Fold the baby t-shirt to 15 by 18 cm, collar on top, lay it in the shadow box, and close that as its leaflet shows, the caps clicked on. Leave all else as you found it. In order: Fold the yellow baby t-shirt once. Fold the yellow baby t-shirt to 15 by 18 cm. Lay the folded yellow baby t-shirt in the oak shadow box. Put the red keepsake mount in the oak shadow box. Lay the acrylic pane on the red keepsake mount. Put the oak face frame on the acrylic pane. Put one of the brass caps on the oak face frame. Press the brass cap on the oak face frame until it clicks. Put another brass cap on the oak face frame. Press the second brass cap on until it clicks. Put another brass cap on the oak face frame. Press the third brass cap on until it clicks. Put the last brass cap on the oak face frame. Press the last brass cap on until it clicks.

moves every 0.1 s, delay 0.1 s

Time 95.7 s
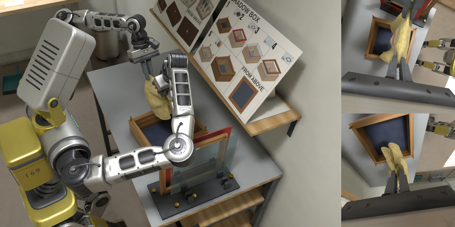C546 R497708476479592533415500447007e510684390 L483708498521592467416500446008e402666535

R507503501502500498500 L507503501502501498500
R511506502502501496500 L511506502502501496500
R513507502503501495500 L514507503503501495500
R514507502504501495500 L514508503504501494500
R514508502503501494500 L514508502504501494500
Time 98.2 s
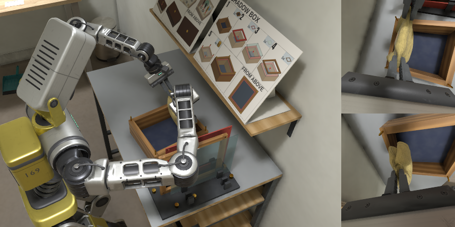C546 R519737483508586550420536452007e513699384 L505737506548586483420535452007e411677536

R507509504501500499500 L507509505501500498500
R506508504 L506508504
R505505503501500499500 L504505503
R503503502 L503503502
L502501501501501499500
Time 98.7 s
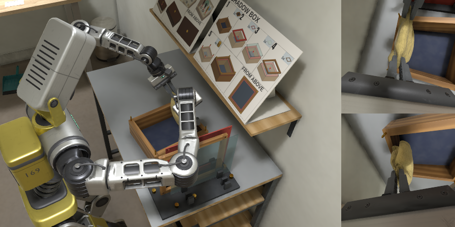C546 R522740485509585552420537453007e513701385 L508740508550585484421537452007e413680536

hold
L500500500500500500500
hold
R500500500
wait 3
Re500492500
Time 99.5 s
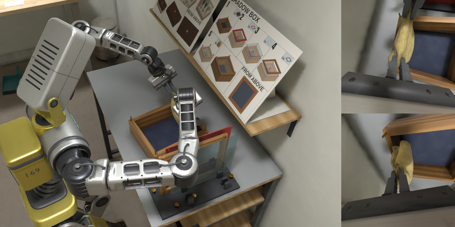C546 R522741485509585552420537453007e513701385 L509741508550585484421537452007e413680536

Re499479499
Re498473499
R500500500e496471501
Re495470502
Re494472503
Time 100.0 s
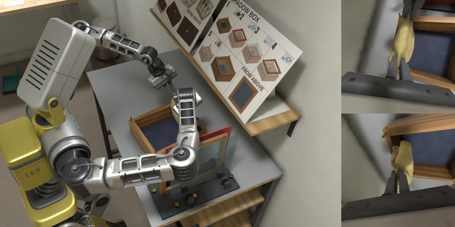C546 R522741485510585551420538453007e511687385 L509741508550585484421537452007e413680536

Re493474504
Re491474506
Re490474507
Re489475508
Re488476509
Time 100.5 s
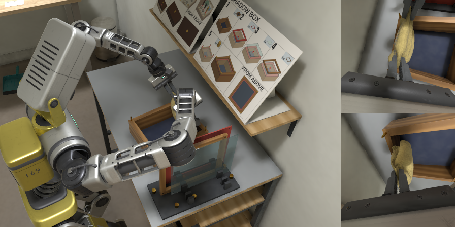C546 R522741485509585552420538453007e506673389 L509740508550585484421537452007e413680536

Re491483507
hold
hold
hold
R499502499499500500500 L498502499500500501500
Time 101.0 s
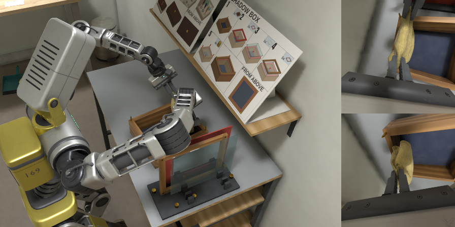C546 R522741485509585552420538453007e504669391 L509741508550585484421537452007e413680536

R497505497499500501500 L496505497
R494508496498500502500e504508497 L494508496499500502500
R493510496498500503500 L493510496498500503500
R493511496498500504500 L493511496498500503500
R493510495498500504500 L493510496498500503500
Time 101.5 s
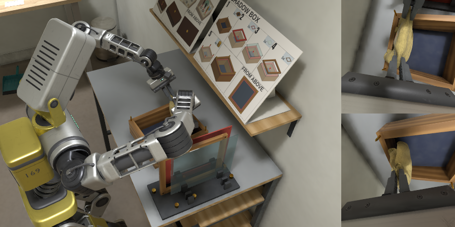C546 R519745484505587549419532451007e505672390 L506745506546587482419533451007e413681536

R492510495498500503500 L492510495498500503500
R492510495498500503500 L492511495498501503500
R492510495498500503500 L492511495498501503500
R492510495498500503500 L492510495498500503500e500500500
R492510495498500503500 L492509495498500503500
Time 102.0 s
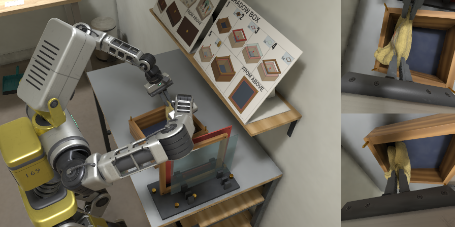C546 R515751481500589545417525450007e506674390 L501751504540589479417526450007e413683537

R492510495498500503500 L492509495498500503500
R492510495498500503500 L492510495498500504500
R492510495498500503500 L492510495498500503500
R492509494498500503500 L491510495498500503500
R491509494498500503500 L491509495498500503500
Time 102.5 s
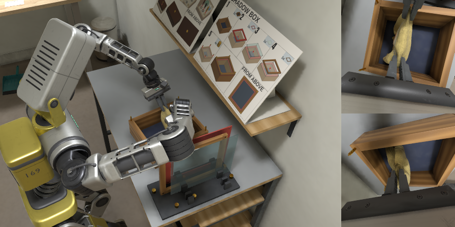C546 R510756478495591542416519449007e507676390 L496756501535590475416519449007e412685538

R492508495499500503500 L493508495499501503500
R494507496499500503500 L494507496499501503500
R496505497499500502500 L495505497499500502500
R497503499499500501500 L497503498
hold
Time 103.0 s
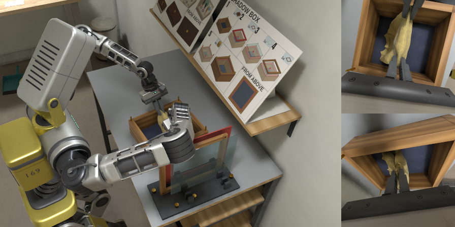C546 R507759476491591540415514449007e508677390 L493759499531591473415514449007e412686538

hold
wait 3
R498501499 L498501499499500501500
R496503497500500501500 L496503498
R495505496499500502500 L494505496499500501500
R493507495498500502500 L493507495499500502500
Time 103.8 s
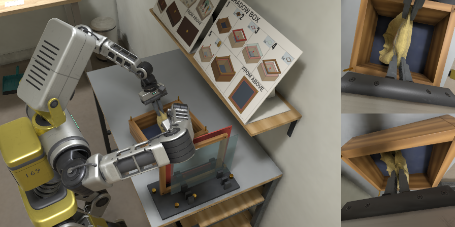C546 R506760475490591540415513449007e508678389 L492760498531591473415513449007e412686538

R492508495499500502500 L493507496499501502500
R492507496499500502500 L492507496499501502500
R493507496498500502500e503508498 L492508496499500502500
R493508495498500502500e504510497 L493508496498500502500
R493508495499500502500 L493507495498500503500
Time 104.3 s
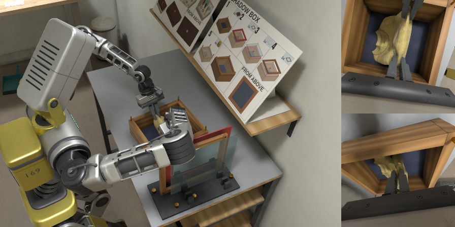C546 R502764473487592537415508449007e509681389 L488765496527592471415509449007e412688539

R493507496499500502500 L493507495
R493507496499500503500 L493508495499500502500
R493508495499500503500 L493508496498500502500
R493508495498500502500 L493507496498500503500
R493507496498500502500 L493507496
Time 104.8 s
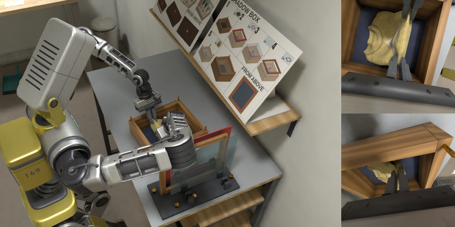C546 R498769471483592536414504449006e510683388 L484769493523592468414504448007e411690539

R494507497499500502500 L494507496499500502500
R496506497 L495506497499500502500
R497504497499500501500 L496504498
R497503498 L497503498
L499502499499500501500
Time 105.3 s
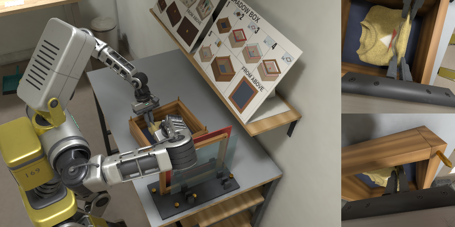C546 R495772469480592534414500449006e510684389 L481772492521592467414501448007e412691540

hold
hold
hold
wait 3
R500500500500500500509 L500500500500500500510
L500500500500500500508
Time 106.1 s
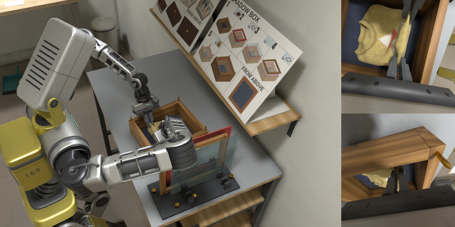C546 R495772469480592534414500449006e510684389 L481772491520592466414500448013e412691540

hold
hold
R500500500500500500510 L500500500500500500510
hold
hold
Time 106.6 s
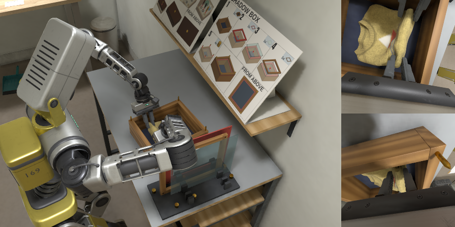C546 R495772469480592534414500449026e510684389 L481772491520592466414500448025e412691540

R500496500 L500496500
R500492500 L500491500
R500486500 L500485500
R500480500 L500481500
R500477500 L500478500e496487499
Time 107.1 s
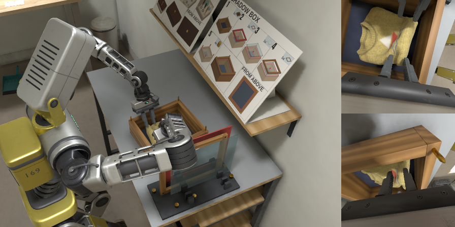C546 R495767469480592534414500449025e509681387 L481767492520592466414500448025e410688540

R500478500500500500505 L500477500500500500504
R500478500 L499478500
R500478500500500501503 L499478501500500500504
R500478499 L499478502
R501478499500500500503 L500477502500500500503
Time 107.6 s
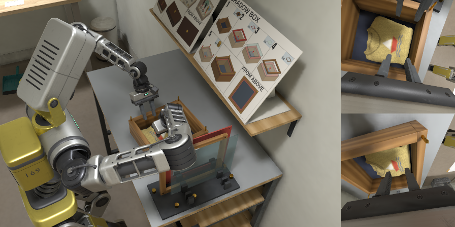C546 R495755469480592534414500449034e508676383 L481755492520592466414500448034e407682540

R501477499e495488496 L499478502
R501478499 L498478503
R500480499 L497480504
R501483499500500500503 L498482504500501500503
R501487500 L499487502e496492499
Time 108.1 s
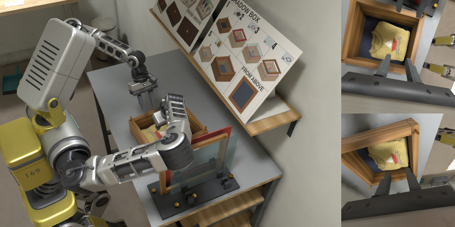C546 R495743468480592534414500449040e506671380 L480743494520592466414500448040e403679540

R500491500 L499492501500500500500
R500495500 L500496501
hold
hold
hold
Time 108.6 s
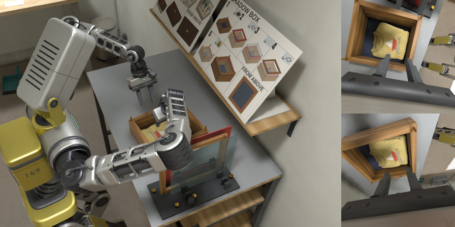C546 R495740468480592534414500449040e506670380 L480740494520592466414500449040e403677540

R504502502498500499500 L499499504
R508505504496500497500 L498498509
R511509506493500496500 L497497515
R514511507492500495500 L497497518
R516513507491500494500 L497497520
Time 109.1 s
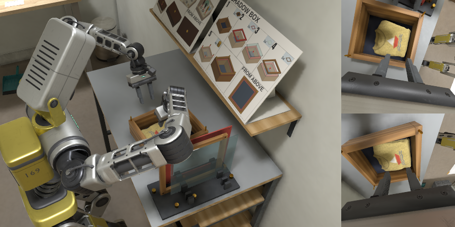C546 R500743470485596525414500449040e505670387 L479738500520592466414500449040e400678541

R515513506491500494500 L496497520
R513513505491500494500 L496496520
R512514503491500494500 L496496519
R511514502491500494500 L497497517
R510514502491500494503 L498498514
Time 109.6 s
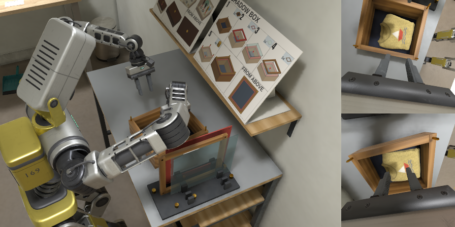C546 R507750473496600507414500448040e503672401 L477736511520592466414500449040e395680543

R508515501492500495500 L499498510
R506515500494500496500 L499498507
R505516498495500497500
R504517498496500497500e502513508 L500500501
R504517499496500497500
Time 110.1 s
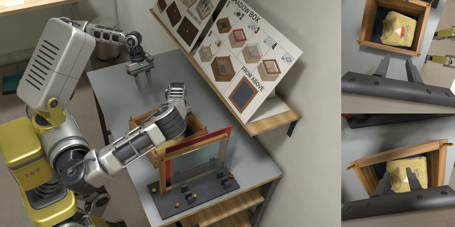C546 R511759472503600495414500448043e502676409 L476736514520592466414500449040e394680543

R504518499496500497500
R503519498496500497500e501514508
R503519498496500497500e502517507
R502519498497500498500e501514506
R501518498498500499500e501512504
